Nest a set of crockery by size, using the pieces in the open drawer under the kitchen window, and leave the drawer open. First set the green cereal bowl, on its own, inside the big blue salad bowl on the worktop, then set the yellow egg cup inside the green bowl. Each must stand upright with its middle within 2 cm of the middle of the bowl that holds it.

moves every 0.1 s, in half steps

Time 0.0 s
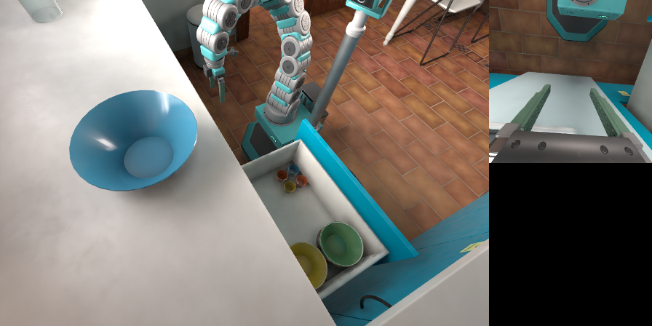C561 R476677429500600500548500412080e516599474

R500500500500500500460
R510498487499500499460
R524494470497502494460
R540492452497502491500
R553492437494502489460
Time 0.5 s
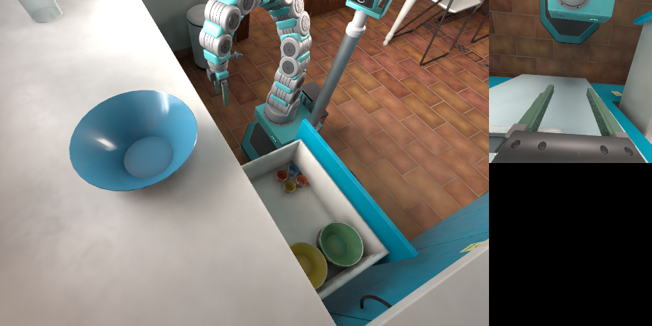C561 R481676423504600499547497412067e516597470

R563490424493502487460
R568488418493502484462
R571490416493504484500
R571490416493504484500e497500458
R571490416490504484500
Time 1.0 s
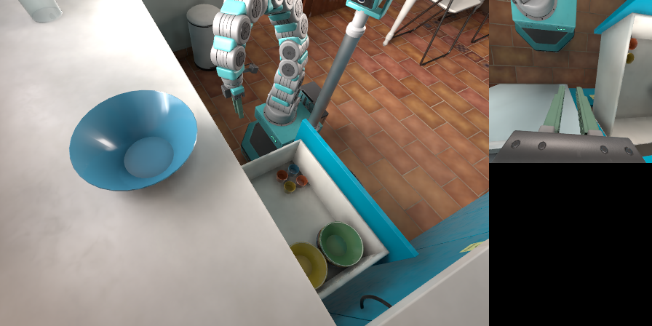C561 R501673397518598492543485411020e517596457

R571492416490504484500
R571494416492504483500
R571498413492502483500
R571502413490502484500
R571502416490504484500
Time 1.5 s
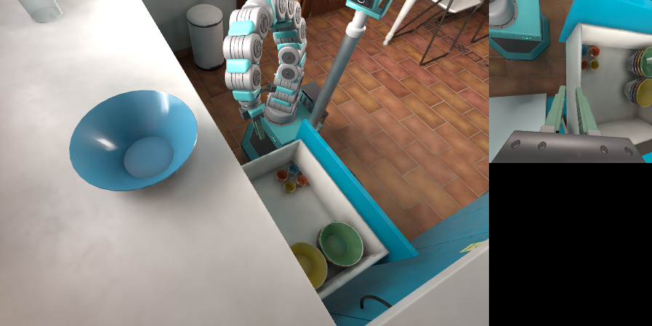C561 R521673373531594485538474411020e518596442

R570506417492504486500
R570510414492504486500
R570514414492504483500
R570516417492504483500e496524445
R568518416490504484500e498528443
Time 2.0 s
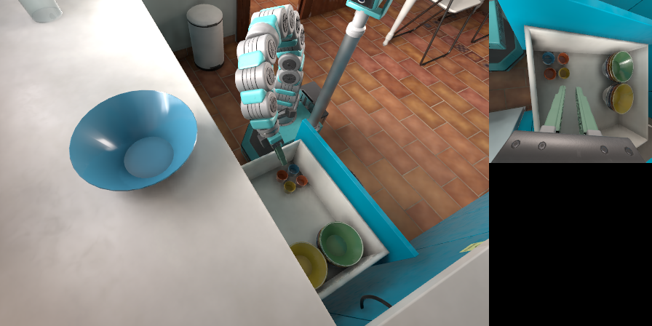C561 R540677349543588479530464412020e520601424

R568522418490504484500
R568526418492504486500
R568528418492504486500
R567532420490504484500
R564532420490504484500
